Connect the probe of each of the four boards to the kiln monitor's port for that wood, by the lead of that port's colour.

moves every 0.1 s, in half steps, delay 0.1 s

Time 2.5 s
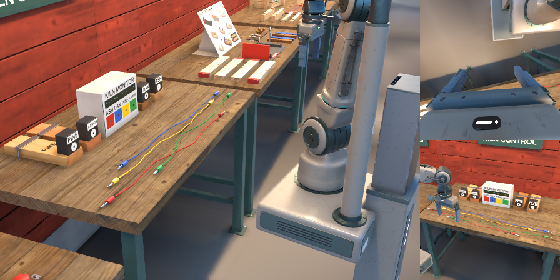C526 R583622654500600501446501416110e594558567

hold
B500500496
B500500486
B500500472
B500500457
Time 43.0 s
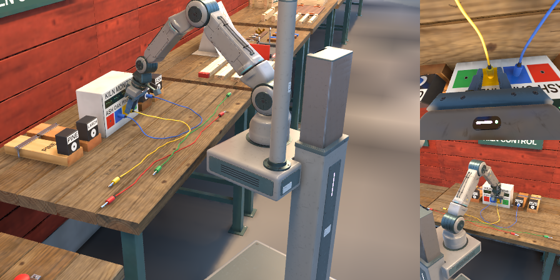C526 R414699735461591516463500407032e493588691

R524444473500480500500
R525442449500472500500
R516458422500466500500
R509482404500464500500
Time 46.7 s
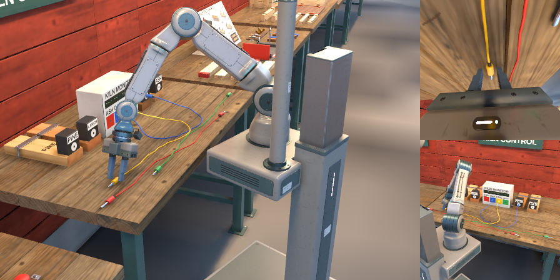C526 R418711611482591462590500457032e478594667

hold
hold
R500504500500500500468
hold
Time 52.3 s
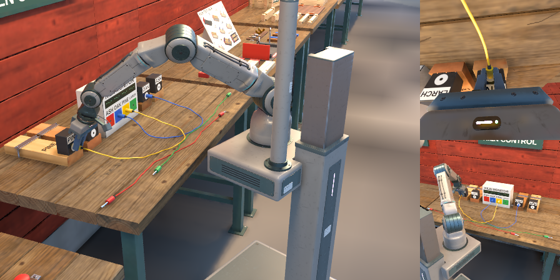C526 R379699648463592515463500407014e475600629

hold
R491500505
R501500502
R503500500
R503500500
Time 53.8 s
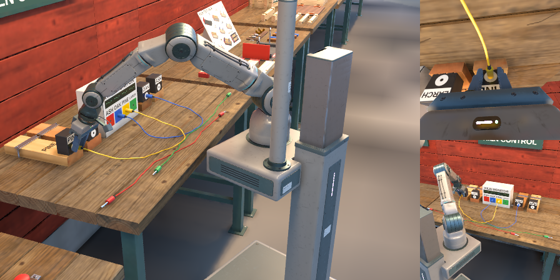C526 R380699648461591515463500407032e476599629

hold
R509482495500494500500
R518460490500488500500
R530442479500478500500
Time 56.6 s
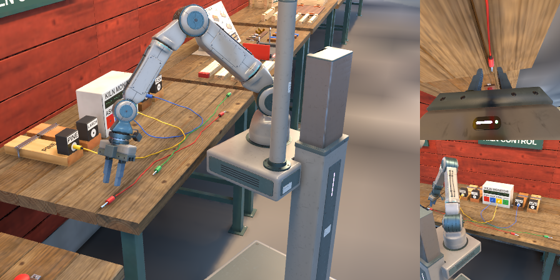C526 R421699584481591463589500454032e484586645

hold
hold
hold
R498512494
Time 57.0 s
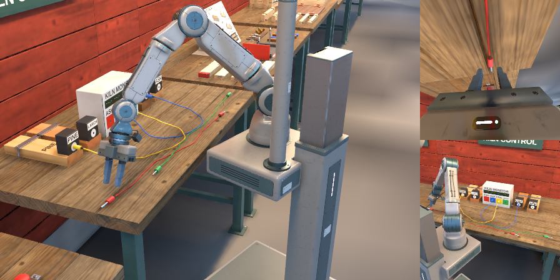C526 R421699584481591462589500455032e483587645

R492528485
R491542478
R493546480501502502500
R497540487
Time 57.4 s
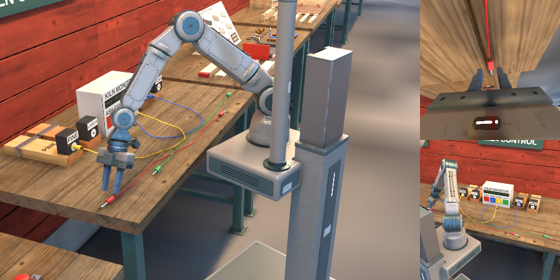C526 R420706581481591462589499454032e480590643

R498532494
R500524500
R500514500
R500506500
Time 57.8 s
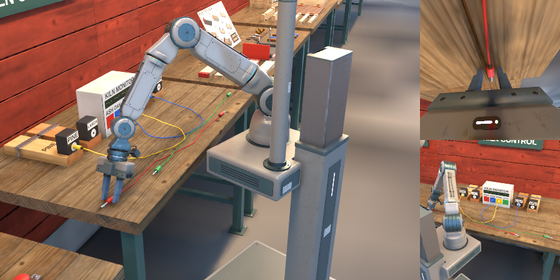C526 R419712580480591463589500454032e477595640

R500502500499500498468
hold
hold
hold
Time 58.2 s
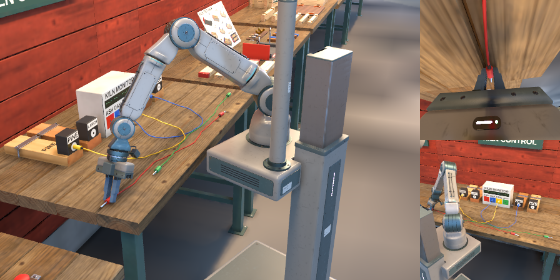C526 R419712580480591462589500454014e477595641

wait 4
R500482500500506500500
R500458503500512500500
R498428510500522500500
R494414524502530499500
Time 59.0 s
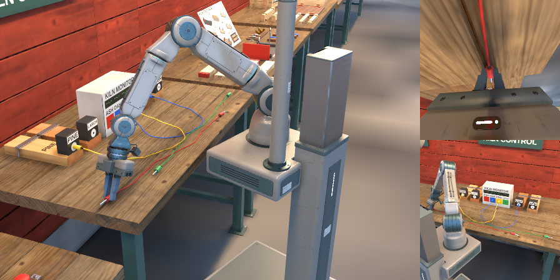C526 R419708580479590463587500450014e479592640

R487416546500536500500
R483430571500538500500
R478450594500538500500
R476462603502536499500
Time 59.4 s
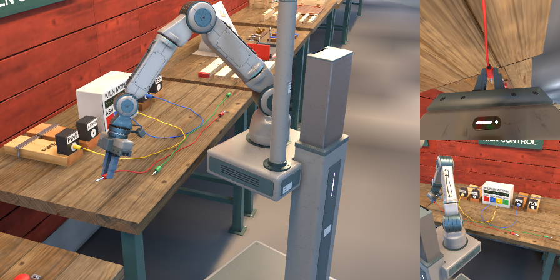C526 R417692589471590469573500431014e491581640

R479472606502534499500
R484476610501534502500
R491482611501534502500
R496488613500534500500
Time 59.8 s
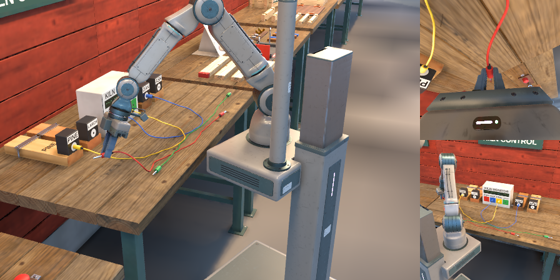C526 R413685611464591477553500415014e497575645

R500496612500532500500e519486518
R504498614500532500500e516488518
R508502612502532499500e513490521
R513506614502532499500
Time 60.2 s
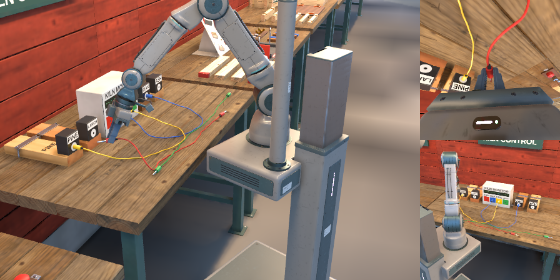C526 R413684634460590486532499405014e501572650

R516510612500530500500
R517510610500528500500
R518512612502528499500
R520514610503530500500
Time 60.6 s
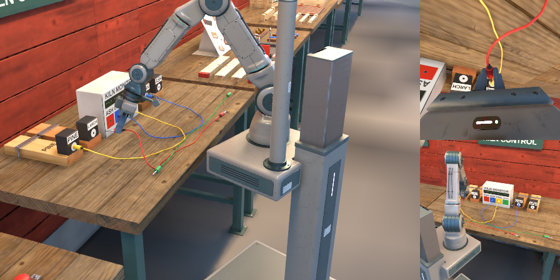C526 R416686657458591495510499401014e503571656

R520514608501530502500
R520514610500528500500
R516516612500528500500
R507522605500530500500
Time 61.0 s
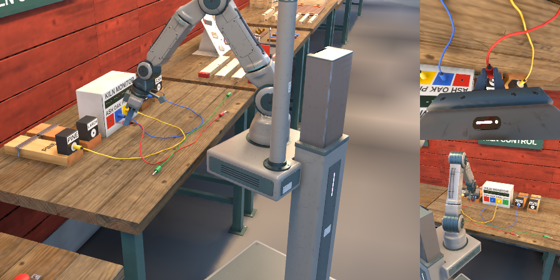C526 R420688680458591504490500401014e503571663

R486532584502530499500
R465540563502526499500
R456538538502520499500
R463530522501514502500
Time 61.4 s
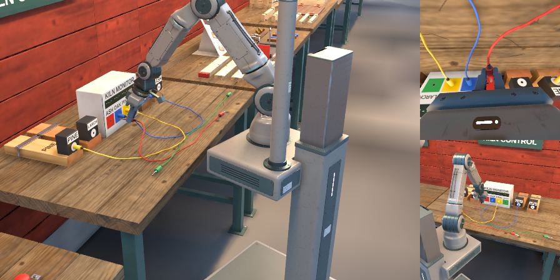C526 R418695698460591513470500405014e496577667

R480514510501508502500
hold
hold
R500500497
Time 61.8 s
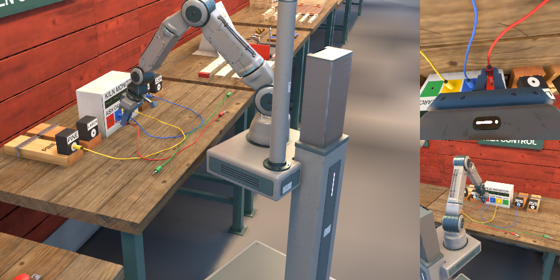C526 R413699701461591516463500407014e490581666

hold
hold
hold
R494500502
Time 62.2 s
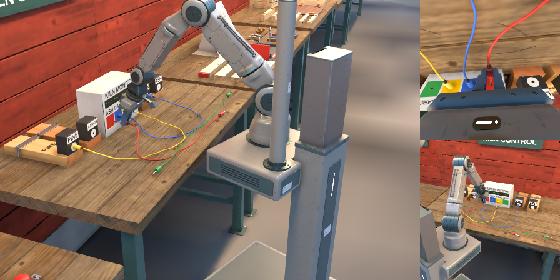C526 R413699701461591516463500407014e490581666

R487502503
R483502507
R480502507
R480500507
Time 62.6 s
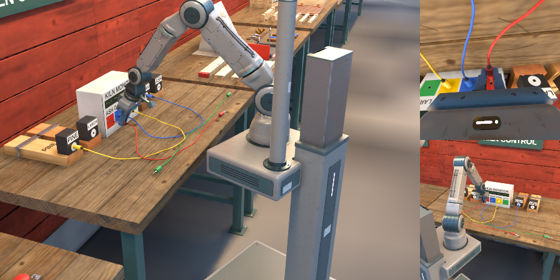C526 R410699702461591516463500407014e488582666

R478500509
R477500510
R471500509498498501500
R470500511
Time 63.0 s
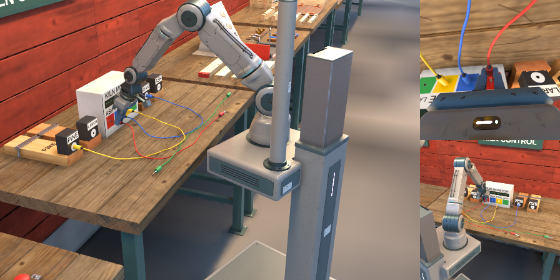C526 R406699704461591516463500407014e486585666

R467500511
R467500511
R461500513
R468500509
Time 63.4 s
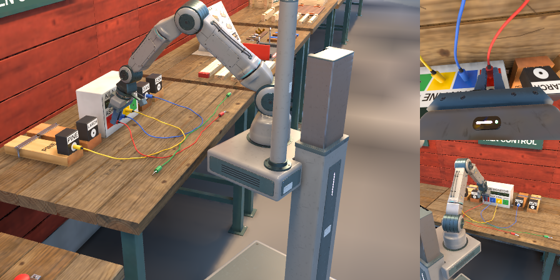C526 R402699705462592515463500407014e483588667

R477500507
hold
hold
R489500502
R500500497
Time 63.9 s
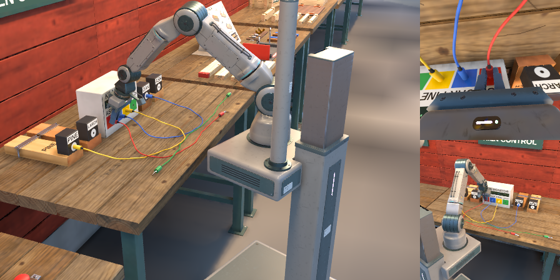C526 R401699706463592514463500407014e482589667

R502500496
hold
hold
R502500499500500500518
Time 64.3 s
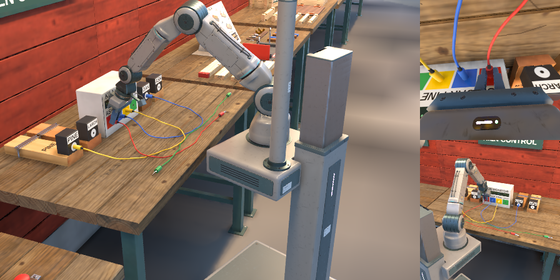C526 R401699706461591515463500407014e483588668

hold
hold
hold
hold
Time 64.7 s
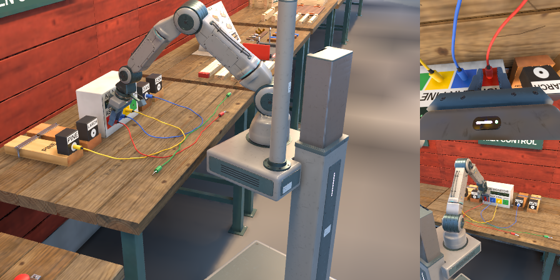C526 R402699705461591515463500407032e483588667

hold
R509480498500504500500
R520458496500512500500
R540440500501522502500
R559442509501530502500
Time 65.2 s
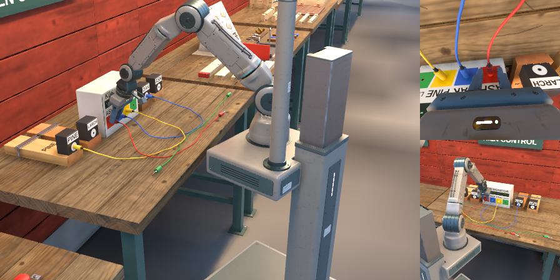C526 R403695705462591516460500408032e486585665

R579460526500536500500
R589482541500538500500
R593498548502540499500e522482473
R595502550502540499500e517486477
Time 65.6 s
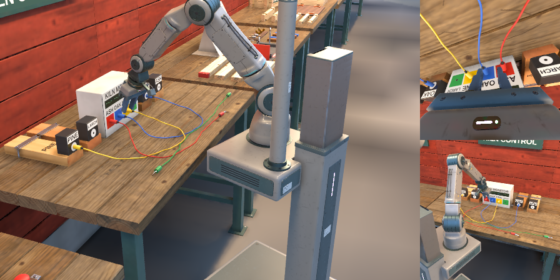C526 R418687709466591525440500420032e494577657

R596502549500538500500e517488483
R597504550500538500500e515490490
R595504550500540500500
R595502547500540497500
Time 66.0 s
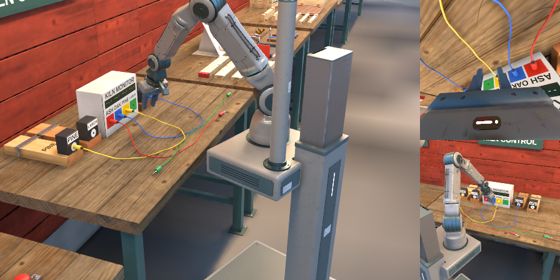C526 R438687719474591533420499440032e498574654

R596502549500540497500
R596502549502538499500
R596504549500538500500
R596504549500538500500
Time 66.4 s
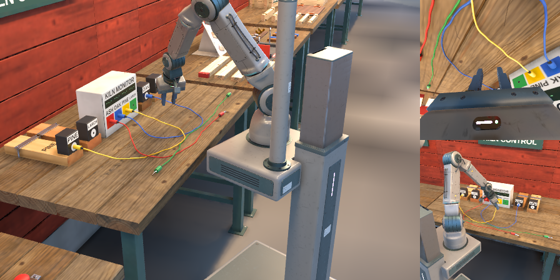C526 R458688729485591539406500465032e499573653

R596502549502540499500
R596502546502540499500
R596502546502538499500
R598504547500538500500
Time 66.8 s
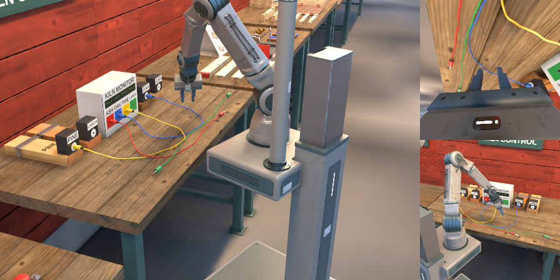C526 R478689739496591542400500492032e500573656

R596508546500540500500
R591514543500540500500
R584528538502538499500
R574540533502536499500
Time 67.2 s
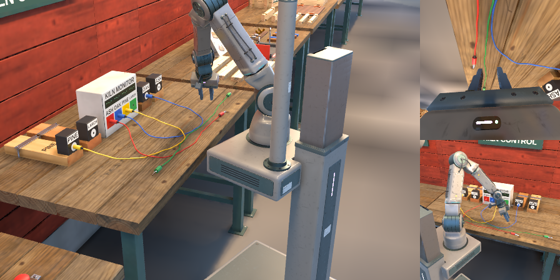C526 R498691748508591541402500520032e498574663

R557544525500530500500
R537538515500520500500
R519522507500510500500
hold
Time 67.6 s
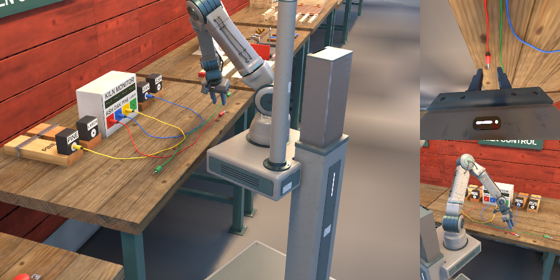C526 R511700754517591539409500541032e493580674

hold
hold
R500500500
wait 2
R500514503500504500500
R501530504500506500500
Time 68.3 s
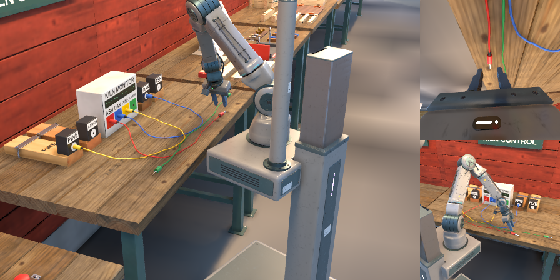C526 R511700754517591538409500541032e493580674

R501544507500506500500
R501546504500506500500
R501540502
R500532500
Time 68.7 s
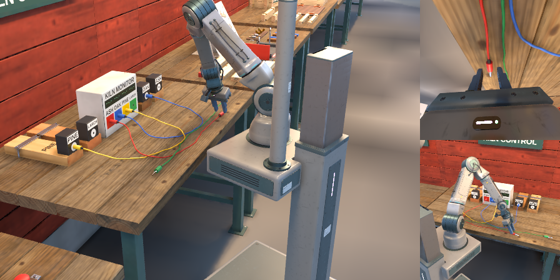C526 R511709755519591538411500546032e490585679

R500520500
R501514502
hold
R500502500
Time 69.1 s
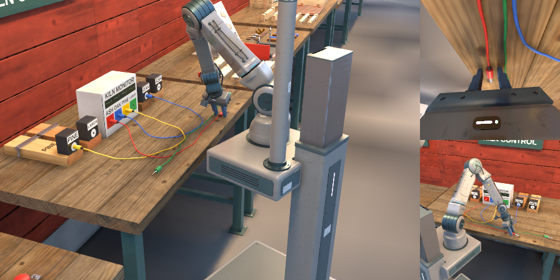C526 R511713755519591538411500546032e489587683

hold
R500502500499500498468
hold
hold
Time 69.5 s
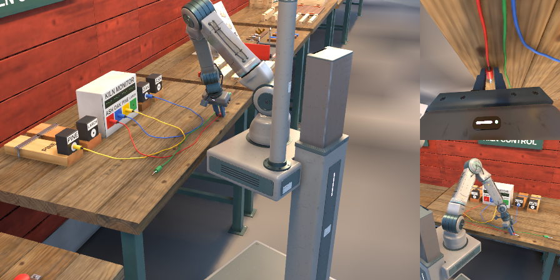C526 R511713755519591537411500546014e489587683

hold
R503502500500500500500
hold
hold
hold
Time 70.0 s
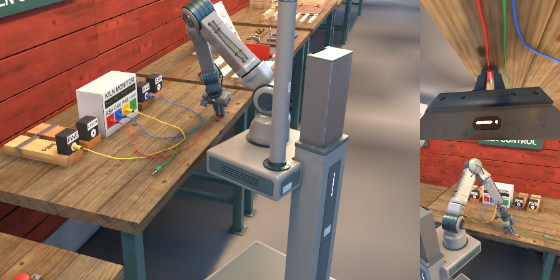C526 R511713755519591538411500546014e489587683

R500480500500494500500
R498458501500488500500
R495432504500478500500
R489422509500470500500
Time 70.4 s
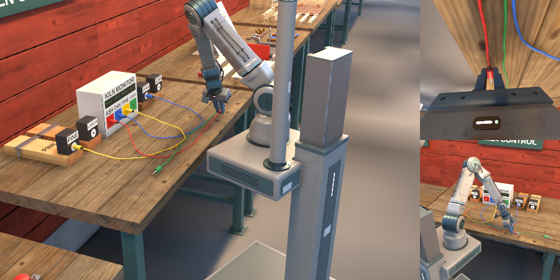C526 R511707755517591539409500540014e492584681

R480430517500464500500
R470450526500462500500
R462474536500462500500
R456490541498464501500
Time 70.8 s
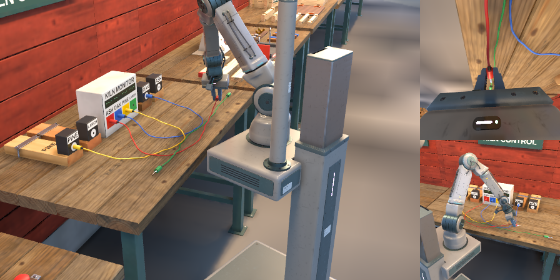C526 R506694759507591542401500516014e502575677

R455496542498462501500
R455498542500462500500
R453498541500462500500
R453498541498462501500
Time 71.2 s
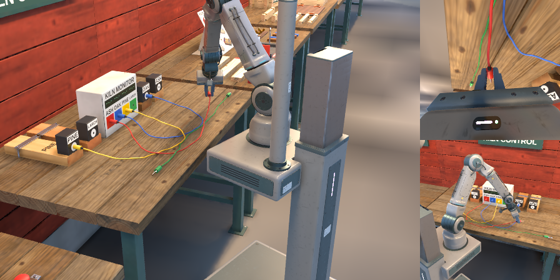C526 R497693768496591542401501489014e509574686

R453498541498462501500
R455496542501462502500
R453496541501462502500
R455496540498462501500
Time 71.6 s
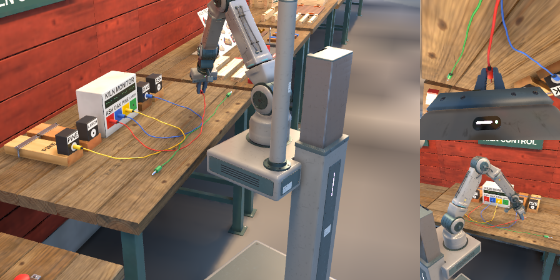C526 R487693777485591539407501463014e516575696

R455498540498462501500
R455498540498462501500e517524546
R455498540500462500500e513526545
R454496538501462502500e516528545
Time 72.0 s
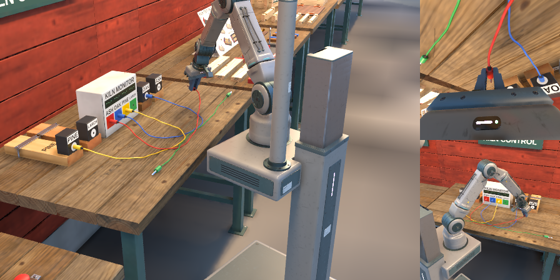C526 R478692785475591533421500439014e521579706

R455498540501462502500
R455498540500464503500
R454500538498464501500
R452506537500464500500
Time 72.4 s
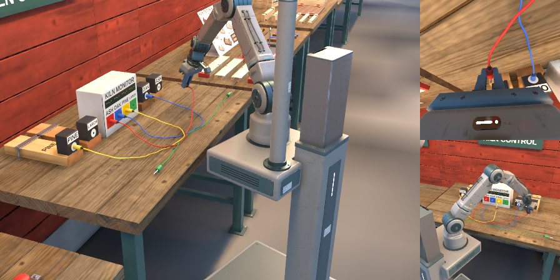C526 R469691793466591525440500420014e523586715

R444520533500466500500
R439534530500472500500
R445536522501478502500
R458528513501486502500
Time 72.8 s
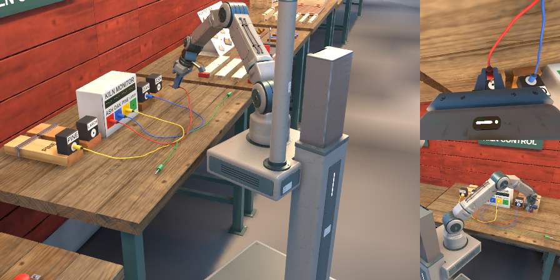C526 R457696800462591517459500409014e521598725

R478514506
R491506502500498500500
hold
hold
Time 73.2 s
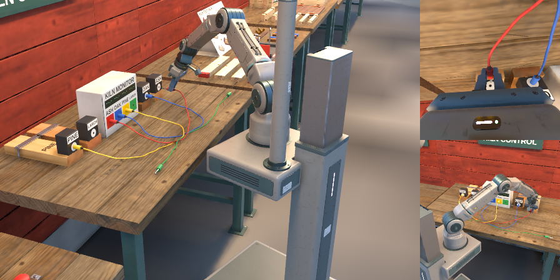C526 R453699801461591515463500407014e519604728

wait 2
R497498505
R491496511
R485496513
R481500509
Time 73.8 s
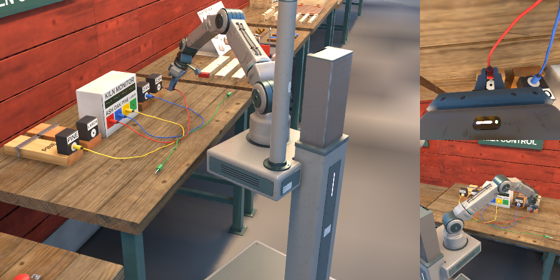C526 R453698802461591515463500407014e518605728

R478500509
R477500507
R475500508
R474500510
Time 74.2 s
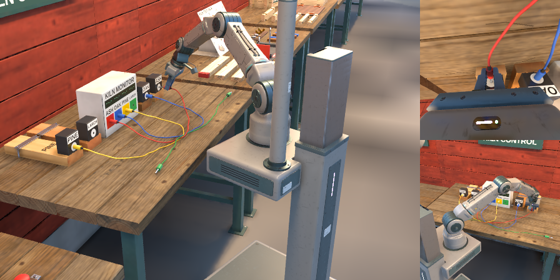C526 R448698804461591515463500407014e515608729

R472500511
R471500512
R469500514
R464498516
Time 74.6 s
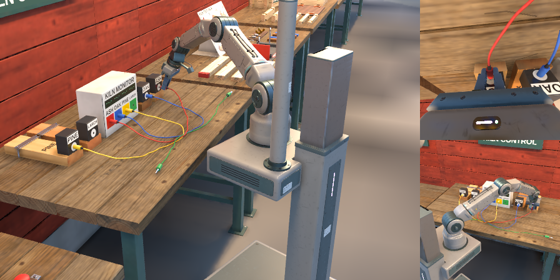C526 R445699806462591514464499407014e512613730

R470500511
R480500507
hold
R480500507
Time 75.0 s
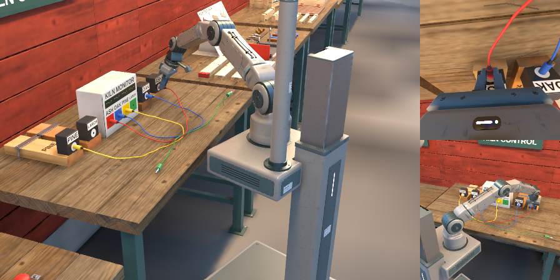C526 R442699807463592514464499407014e510616730

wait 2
R490500504
R500500500
R501498499
R502498499
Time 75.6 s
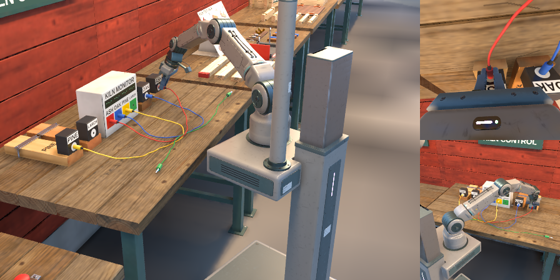C526 R442699807462591515463500407014e510614730

hold
R500498500
hold
hold
R503498500500500500518
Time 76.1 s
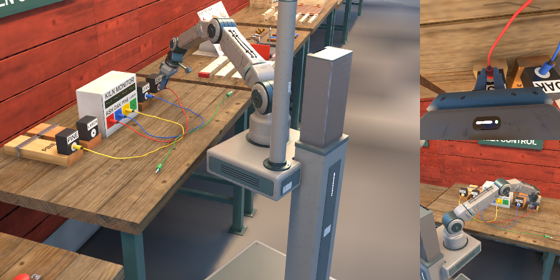C526 R442699807461591515463500407014e511614730

hold
hold
R500500500
R499502498
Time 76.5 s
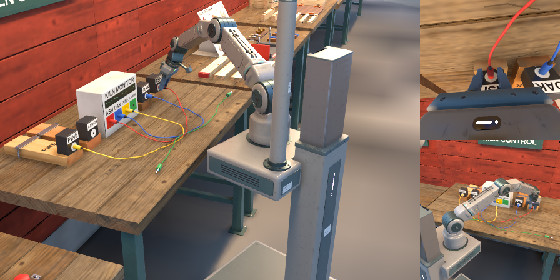C526 R443698807461591515463500407032e511614730

R497502497
hold
hold
hold
R509478498500506500500
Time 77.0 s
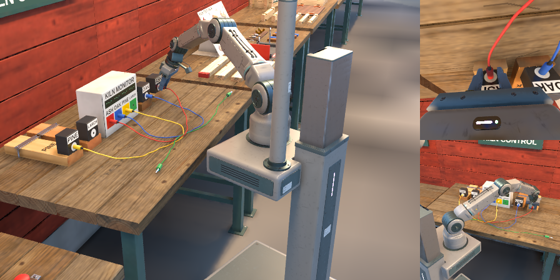C526 R443699807461591515463500407032e511614730

R520458496500512500500
R540440494500522500500
R555442496500532500500
R565460504500538500500
